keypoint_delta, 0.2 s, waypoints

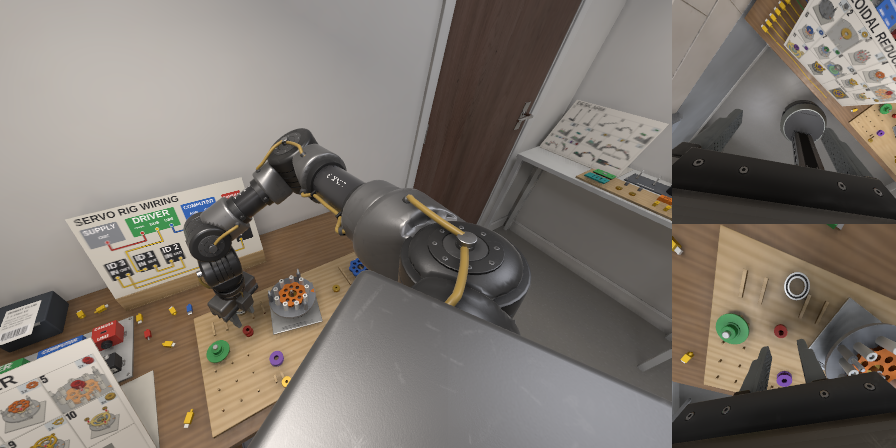R -244 655 366, 1 100 0, 48 0 88, 36. L -588 309 -159, 0 100 0, 50 0 87, 110. Base. Head -60 42. Camera 754, 0 67 74, 100 0 0

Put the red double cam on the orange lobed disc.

R495529497499501500499501500 L500500500 B500500500
